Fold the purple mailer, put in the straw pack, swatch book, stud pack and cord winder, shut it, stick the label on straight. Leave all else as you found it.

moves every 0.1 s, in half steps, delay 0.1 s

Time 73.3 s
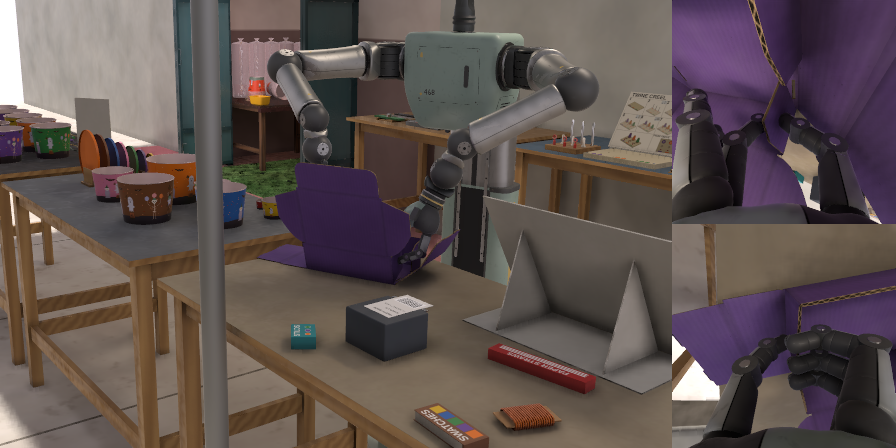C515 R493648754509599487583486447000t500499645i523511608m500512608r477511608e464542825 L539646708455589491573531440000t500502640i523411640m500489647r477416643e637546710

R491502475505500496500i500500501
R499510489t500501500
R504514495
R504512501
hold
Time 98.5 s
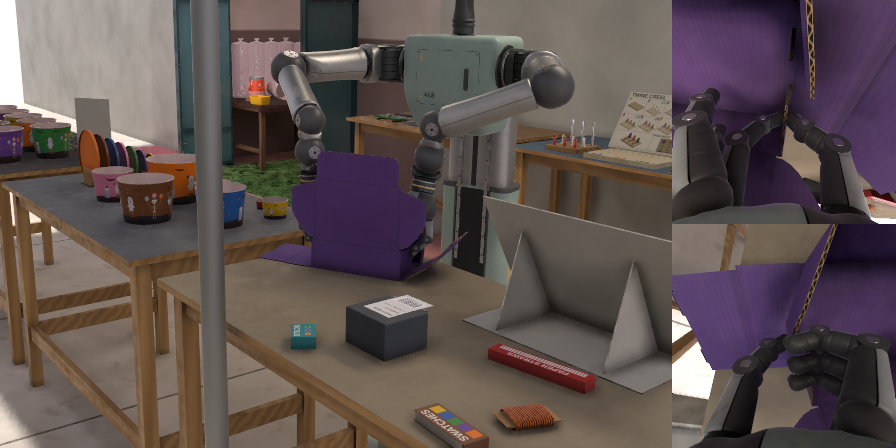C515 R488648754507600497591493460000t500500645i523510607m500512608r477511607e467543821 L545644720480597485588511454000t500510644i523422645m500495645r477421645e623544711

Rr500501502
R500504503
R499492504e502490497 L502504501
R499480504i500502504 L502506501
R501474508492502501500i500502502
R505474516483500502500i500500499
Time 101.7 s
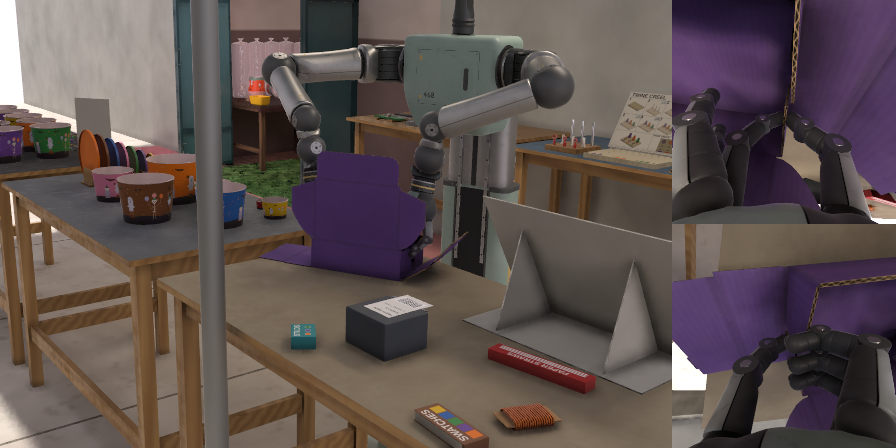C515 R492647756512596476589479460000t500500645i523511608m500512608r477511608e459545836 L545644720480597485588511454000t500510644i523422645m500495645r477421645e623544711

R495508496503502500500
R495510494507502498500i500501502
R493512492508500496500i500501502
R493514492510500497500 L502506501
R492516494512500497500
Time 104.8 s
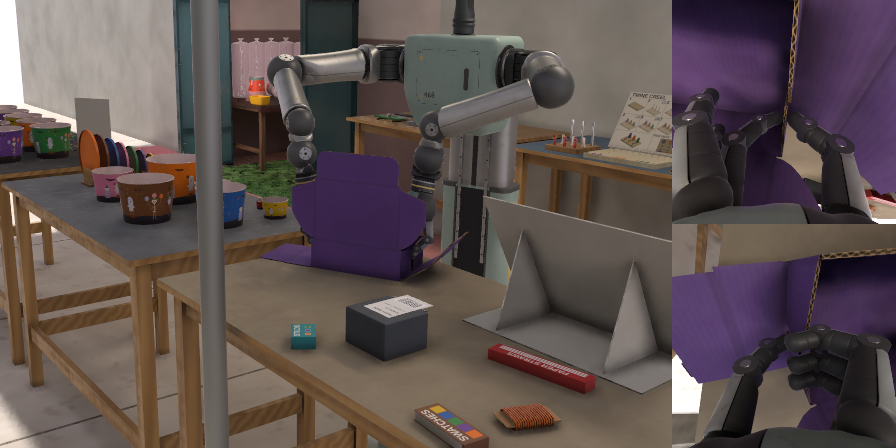C515 R490649753519598489588478457000t500500645i523511609m500512608r477511608e464546827 L545644720480597485588511454004t500513644i523422645m500491645r477420645e623544711

Lt500512501i500485490m500487501r500490493
Ri500500501 Lt500507501i500488491r500489491
Lt500503500i500491493r500487490
Lt500501500
Ri500501501 Li500497497
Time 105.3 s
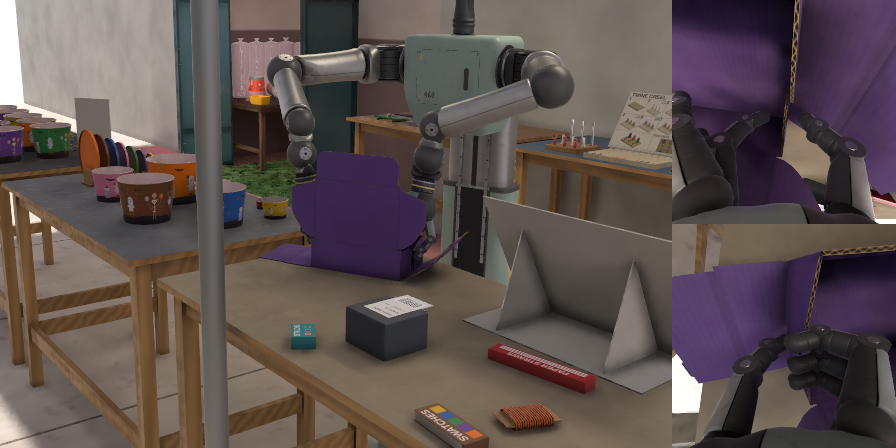C515 R490649753519598489588478457000t500500645i523511608m500512608r477511608e463546827 L545644720480597485588511454033t500527645i523401632m500475646r477404635e623544711

Li500498499r500498498
L500498503
Rr500500505 L500490503
L500480500
L502464501
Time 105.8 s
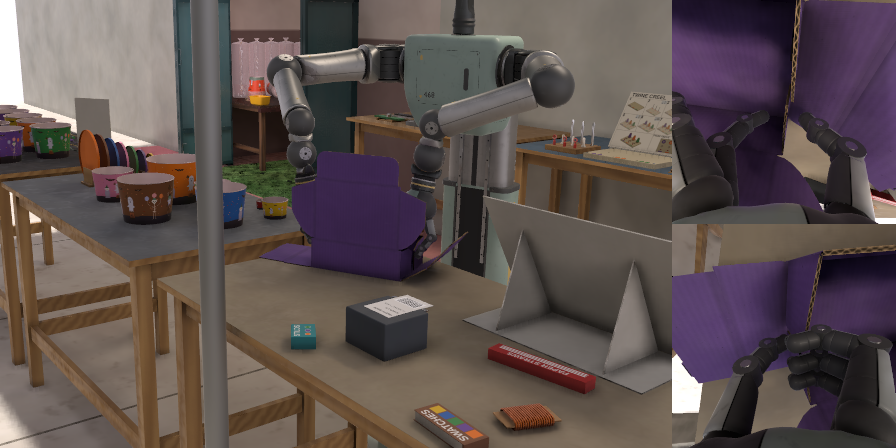C515 R490649753519598489588478457000t500500645i523511608m500512608r477511608e463546827 L545644721480597485588511454034t500527645i523397629m500475646r477398629e623543711

Ri500500501 L503446502
L522434497505502509500e554458496
L555432487512506524500e638468498
L579436480517508533500e693492512
L594454476520508536500e707518536
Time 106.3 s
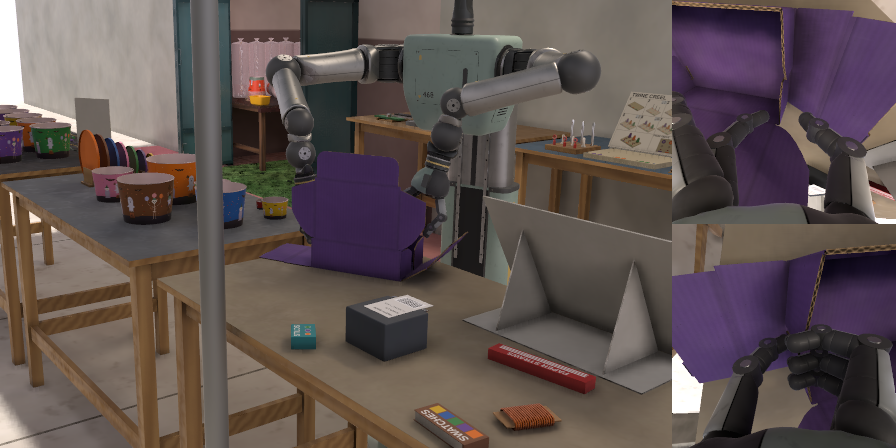C515 R490649753519597488588478457000t500500645i523511608m500512608r477511608e463546827 L550629720472595489586520453034t500527645i523397629m500475646r477398629e638536710

L598468477520510536500e699526560
L603472478519510537500e683526583
R498516506r500501505 L604466477521510539500
L587468481517508533500
L546482490511504519500
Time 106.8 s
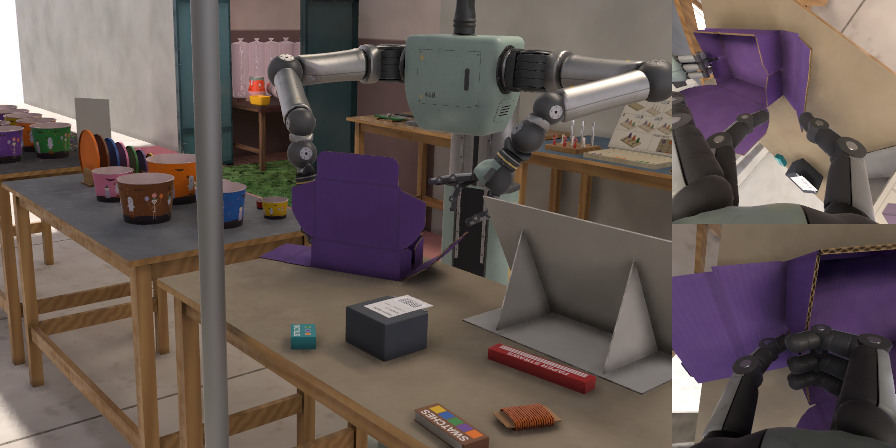C515 R490649753519598489588478457000t500500645i523511608m500512608r477510608e463546827 L579618714438578511566559454034t500527645i523398629m500475646r477398629e689541729

Rr500501504
hold
hold
hold
hold
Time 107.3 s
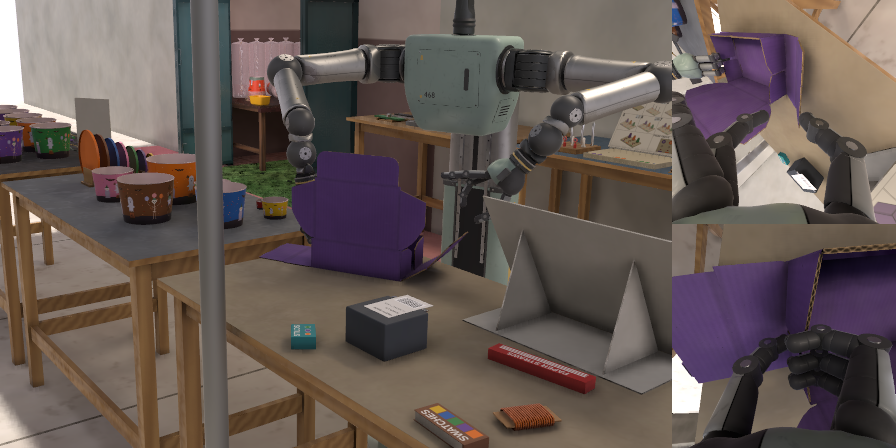C515 R490649753519598489588478457000t500500645i523511608m500512608r477511609e463546827 L582616713435574514563563455034t500527645i523398629m500475646r477398629e695542735

Lt500504501i500502501m500497501r500501501
Lt500516504i500509507m500484504r500509507
Lt500530504i500518512m500472503r500519513
Lt500540500i500523514m500460500r500524515
Lt500536497i500520511r500520511
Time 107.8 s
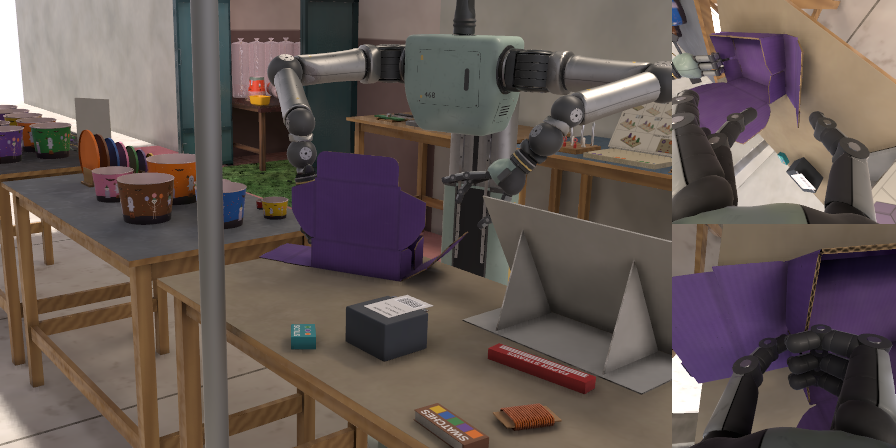C515 R490649753519598489588478457000t500500645i523511608m500512608r477511609e463546827 L582616713435575514563563455074t500546649i523410638m500454650r477410639e695542735

Lt500524495m500479496
Rr500500503
hold
Lt500502499m500499499r500501500
L501508498t500497500i500504500m500503500r500504500
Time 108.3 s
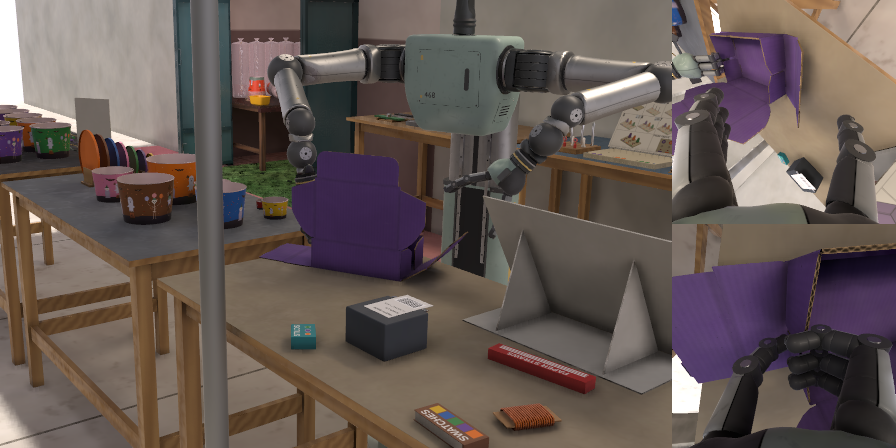C515 R490649753519598489588478457000t500500645i523511608m500512608r477511608e463546827 L582616713435575514563563455126t500575645i523426647m500427647r477426647e695542735

Ri500500501 L505520494500500503500t500493500i500508500m500507500r500507500
L506528492t500490500i500510500m500509500r500509500
Rr500500504 L508530493500502503500t500490499i500510499m500510499r500510499
L506528492502502504500t500491499i500510499m500510499r500510499
L507528490t500493500i500510500m500510500r500510500
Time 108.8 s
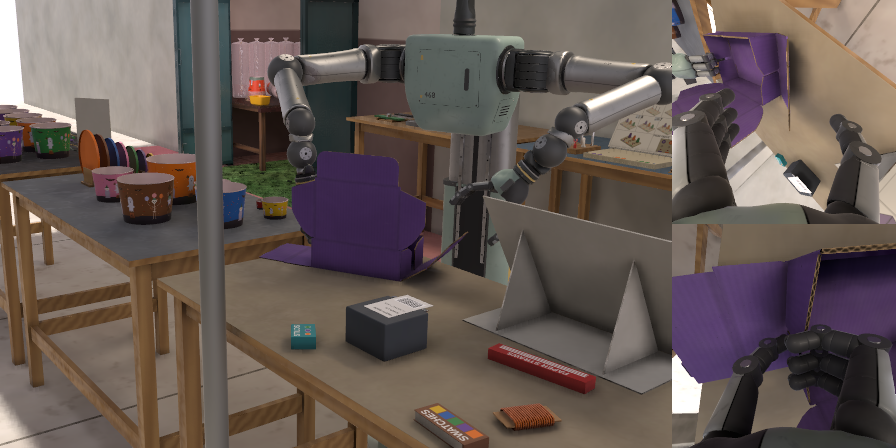C515 R490649753519598489588478457000t500500645i523511608m500512608r477511608e463546827 L584623711433573515561565455107t500564645i523439647m500439647r477439647e695543735

L507530490500500503500t500494500i500510500m500510500r500510500
L509528492500500503500t500494499i500511500m500511500r500511500
L510528490502500501500t500493499i500511500m500512500r500512500
L511526489502500504500t500492499i500511500m500512500r500512500
L510526490t500491500i500511500m500512500r500512500
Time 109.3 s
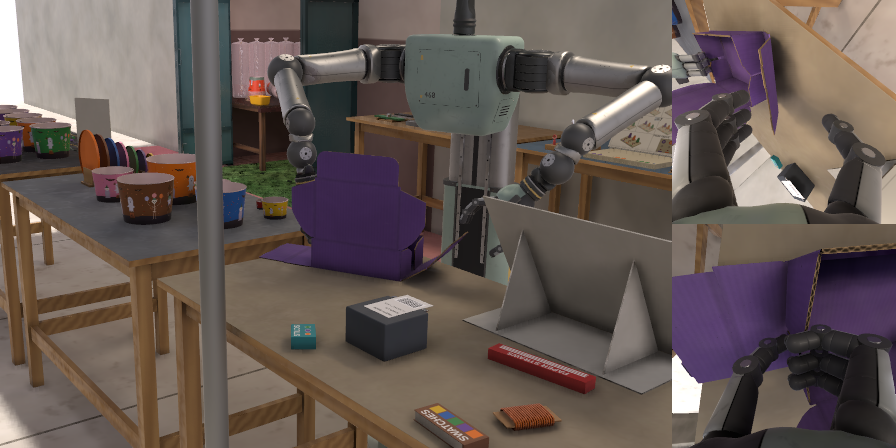C515 R490649753519598489588478457000t500500645i523511608m500512608r477511608e463546827 L586630708431571516559567456081t500554645i523455646m500456646r477455647e694545734

L511528489500500503500t500490500i500511500m500511500r500511500
L506528492500502503500t500490500i500505500m500505500r500505500
Ri500500502 L501528496500502503500t500490500i500505500m500504500r500504500
L496528499503500502500t500490500
L494528501503500502500t500499500i500501500m500501500r500501500
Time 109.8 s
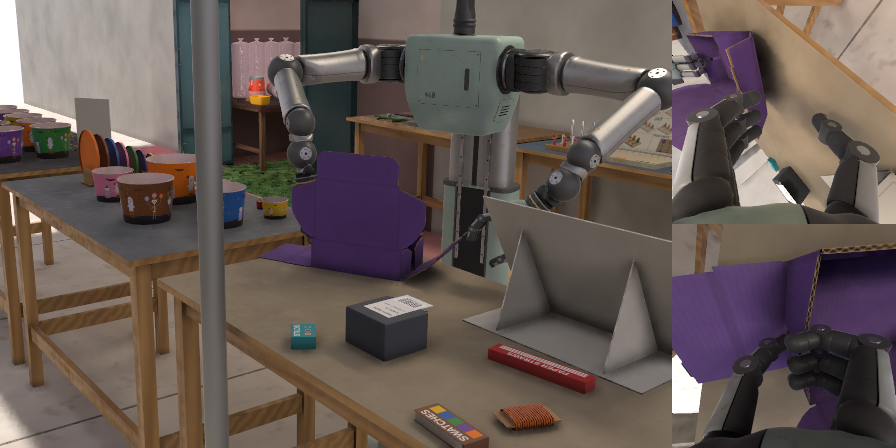C515 R490649753519598489588478457000t500500645i523511608m500512608r477511608e463546827 L588638706429568518556570456056t500541645i523466647m500467646r477466647e692546732

L496530499500500503500t500491499i500506499m500506499r500506499
L496528499500500503500t500498500i500501500m500501500r500501500
L493522502t500495500
L485512506t500491499i500503500m500503500r500503500
L480506510t500498500i500499500m500498500r500499500
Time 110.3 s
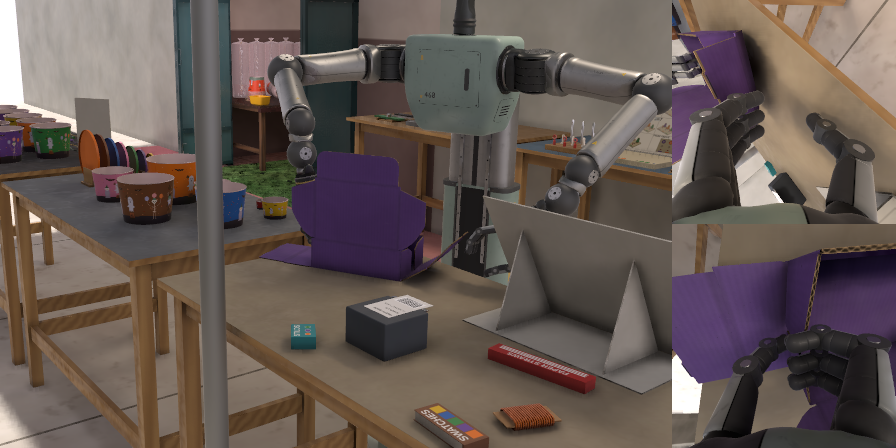C515 R490649753519598489588478457000t500500645i523511608m500512608r477511608e463546827 L586645706428567519555572457047t500535645i523469646m500469646r477469647e689549729

Rr500501505 L479502511m500498500e484498488
L479502511
L479502511
L485504509
L492500504
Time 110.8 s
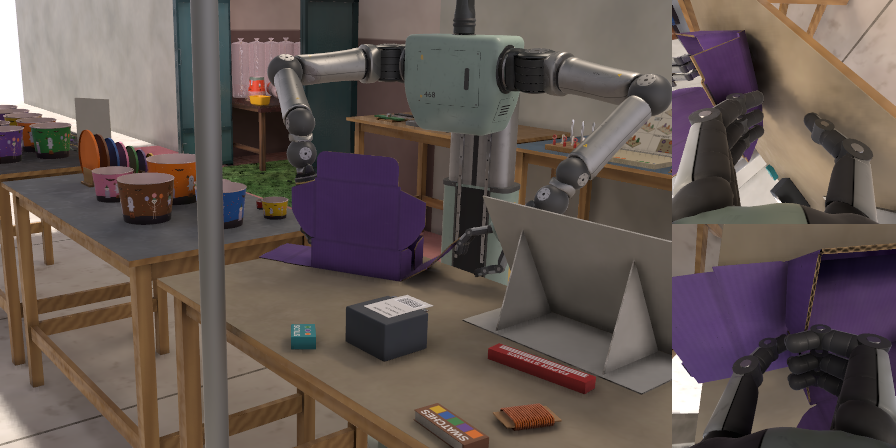C515 R490649753519598489588478457000t500500645i523511608m500512608r477511608e464546827 L581646708428567519555572457047t500533645i523469646m500468646r477469646e685549727

hold
hold
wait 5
L476478512499502504500
Ri500501501r500501504 L454458520498502506500
L446454524498500503500
